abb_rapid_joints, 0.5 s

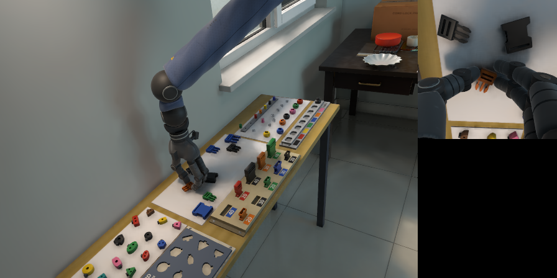R joints 85 22 -123 68 -56 7 -37, 890 -205 25, 0 -1 -100, -100 4 0, 21, tips 0 -23 177, 15 19 177, -15 22 178. Torso joints 867. Base. Camera 304 387 691, 53 -66 -53, -83 -54 -16
MoveAbsJ [84.9,21.8,-123.3,68.2,-56.1,7.2,-37.4], vmax, fine, tool0;
g_MoveTo 20.8;
Set_thumb [0.0,-23.1,176.9];
Set_index [15.2,18.7,177.1];
Set_middle [-15.2,21.7,178.1];
Set_torso [866.7];
Set_base [0.0,0.0,0.0];

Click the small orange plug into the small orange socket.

MoveAbsJ [84.8,24.6,-120.0,70.5,-56.2,6.0,-30.2], vmax, fine, tool0;
g_MoveTo 32.2;
Set_thumb [0.0,-28.2,176.0];
Set_index [15.2,26.1,178.1];
Set_middle [-15.2,28.0,178.3];
